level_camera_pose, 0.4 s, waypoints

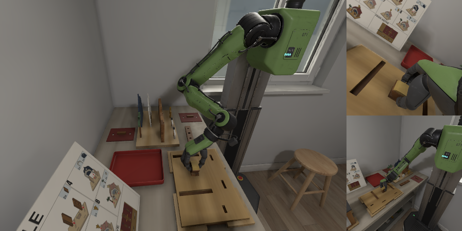R 102 485 442, 2 100 -5, -99 1 -13, 27, tips 16 25 124, 24 67 125, 6 67 125, -10 41 60. Base. Camera 536, 2 50 87, 100 -4 0
R525621361502600495401501487027t500500500i500500500m500500500r500500500 B500500500

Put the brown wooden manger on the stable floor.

R525622360502600496401501487012t500505499i500497499m500498499
